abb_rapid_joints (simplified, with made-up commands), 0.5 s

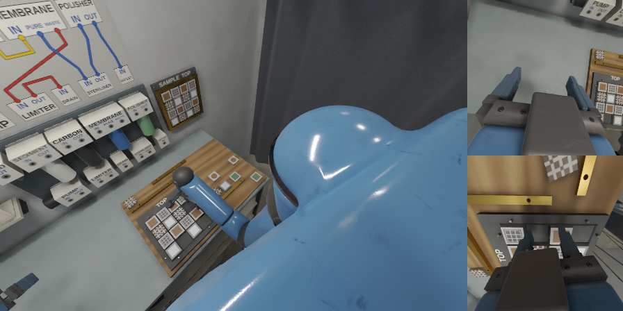R joints -6 3 110 0 -112 85, 442 -176 68, 0 1 -100, -98 -19 0, 52. L joints 23 8 137 14 -109 -13, 491 330 269, 60 0 -80, 0 -100 0, 94. Torso joints 740. Base. Camera 82 -56 820, 43 -46 -77, -73 -68 0
T_ROB_R: MoveAbsJ [-6.1,3.0,109.6,0.5,-112.3,85.4], v10, fine, tool0;
T_ROB_R: g_MoveTo 51.8;
T_ROB_L: MoveAbsJ [22.5,7.8,137.0,14.2,-109.3,-13.3], v10, fine, tool0;
T_ROB_L: g_MoveTo 94.0;
Set_torso [739.7];
Set_base [0.0,0.0,0.0];

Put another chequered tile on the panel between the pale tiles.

T_ROB_R: MoveAbsJ [9.5,1.3,110.9,0.1,-112.4,61.9], v300, fine, tool0;
Set_base [0.1,0.2,0.0];
